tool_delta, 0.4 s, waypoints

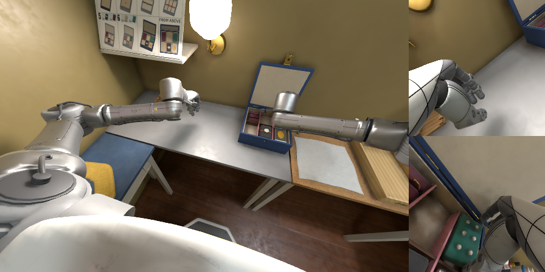R 424 512 529, 40 91 -4, 37 -13 92, 55, tips 11 3 134, 17 100 136, 7 48 67, -11 47 60. L -52 470 540, 4 99 9, -39 10 -92, 17, tips 16 -34 134, 26 -67 136, 7 -67 135, -11 -43 71. Base. Camera 603, 0 78 62, 100 0 0

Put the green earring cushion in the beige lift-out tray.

R501500503501501499485t501511501i500490501m500500500r500498500 L500500500500500500501t500501500r500500500 B500500500
